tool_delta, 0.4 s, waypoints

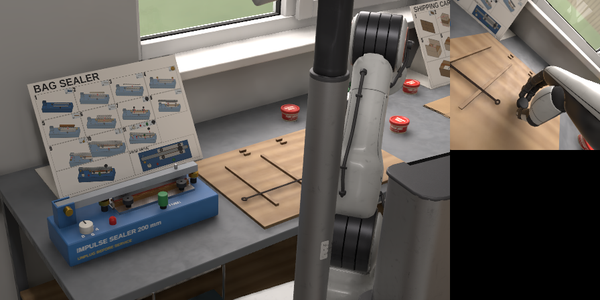R 289 832 1576, 0 100 0, -65 0 76, 28, tips 21 43 177, 34 92 178, 9 93 178, -13 57 87, -29 56 78. Base. Camera 887, 0 47 88, 100 -1 0

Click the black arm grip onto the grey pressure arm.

R499501480500500500486t502513496i499492498m500494498r499502494l499502495 B500500500
